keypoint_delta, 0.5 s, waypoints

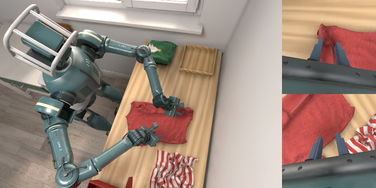R -42 924 181, 44 87 22, 70 -17 -69, 32. L 106 953 328, 58 82 1, -38 28 -88, 31. Base. Camera 1045, -13 89 43, 99 14 0

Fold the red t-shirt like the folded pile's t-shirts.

R577526513540497456487502427 L376460566443503436469528437 B500500500
